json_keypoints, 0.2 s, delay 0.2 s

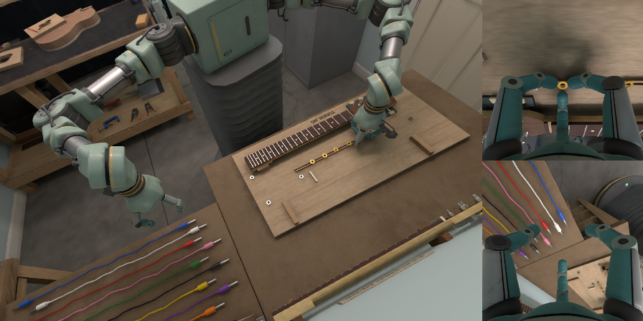R 421 -484 164, 0 0 -100, -36 93 0, 80, tips 0 -48 147, 42 24 147, -42 24 147. L 538 194 23, 0 0 -100, 35 -94 0, 18, tips 0 17 133, 15 -8 133, -15 -9 133. Base. Camera 779 -344 739, -51 17 -84, 55 82 -16
{"right": {"points": [420.2, -484.1, 284.4, 438.7, -530.5, 164.4, 402.6, -437.3, 164.3], "thumb": [0.0, -47.8, 146.5], "index": [41.6, 23.9, 146.7], "middle": [-41.8, 24.0, 146.8]}, "left": {"points": [538.4, 194.0, 143.4, 545.2, 176.4, 23.3, 531.7, 212.4, 23.4], "thumb": [0.0, 17.2, 132.9], "index": [15.3, -8.4, 132.9], "middle": [-14.7, -8.6, 132.6]}, "base": [0.0, 0.0, 0.000]}

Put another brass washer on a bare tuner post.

{"right": {"points": [420.0, -484.2, 284.4, 438.5, -530.6, 164.4, 402.5, -437.5, 164.4], "thumb": [0.0, -48.0, 146.5], "index": [42.0, 24.0, 146.7], "middle": [-41.7, 23.7, 146.8]}, "left": {"points": [538.1, 193.7, 140.9, 543.0, 181.5, 20.9, 533.6, 206.5, 20.9], "thumb": [0.0, 10.4, 132.6], "index": [9.0, -5.8, 132.7], "middle": [-9.3, -4.9, 132.8]}, "base": [0.0, 0.1, 0.000]}
